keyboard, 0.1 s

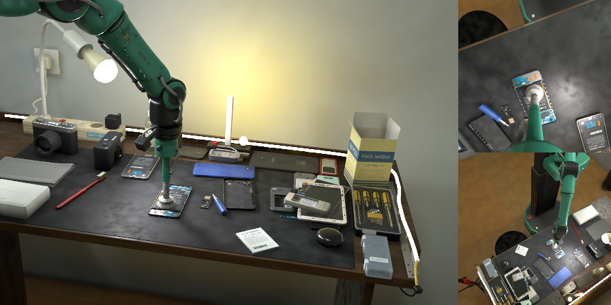R -112 636 1106, 0 100 0, -92 0 39, 0. Camera 646, 2 41 91, 100 -5 0

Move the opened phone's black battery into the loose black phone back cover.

> d1 r8
